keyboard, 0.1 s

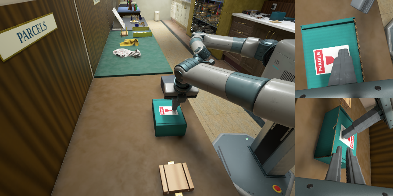R 171 435 648, -52 47 -71, -64 -77 -3, 10. L 127 469 555, -2 92 38, 100 0 5, 0. Base. Camera 1338, 0 60 80, 100 0 0

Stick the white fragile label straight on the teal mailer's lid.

R> a1 r5 w4 z40 L> a1 r12 s2
